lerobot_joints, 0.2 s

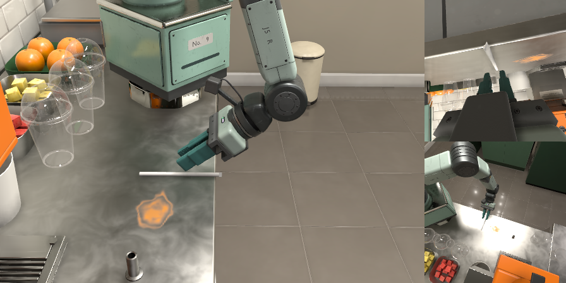R joints -70 69 14 98 -59 70 -6, 201 307 43, 56 -56 -61, 71 71 -1, 20. Camera 636 826 534, -58 -60 -56, -72 70 0
{"j1.pos": -69.6, "j2.pos": 68.8, "j3.pos": 14.2, "j4.pos": 98.1, "j5.pos": -58.7, "j6.pos": 70.4, "j7.pos": -6.0, "grip.pos": 21}

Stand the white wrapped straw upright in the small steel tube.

{"j1.pos": -69.3, "j2.pos": 70.5, "j3.pos": 13.1, "j4.pos": 98.2, "j5.pos": -60.5, "j6.pos": 68.1, "j7.pos": -4.7, "grip.pos": 21}
